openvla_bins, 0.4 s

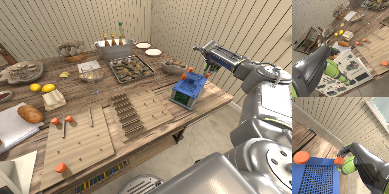R 426 -159 727, 4 71 70, 89 -35 30, 25, tips 14 27 124, 25 66 126, 6 68 125, -10 43 56, -22 41 51. L -514 122 190, 0 70 71, 42 65 -64, 96, tips 15 12 123, 21 -106 124, 4 -106 125, -13 -107 122, -28 -104 102. Base. Camera 545, 0 -71 -71

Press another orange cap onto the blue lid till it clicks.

128 116 115 128 128 128 111 129 121 128 127 135 128 128 136 128 128 127 131 128 127 130 128 128 128 128 128 128 255 128 128 128 128 128 128 128 128 128 128 128 128 128 128 128 128 128 128
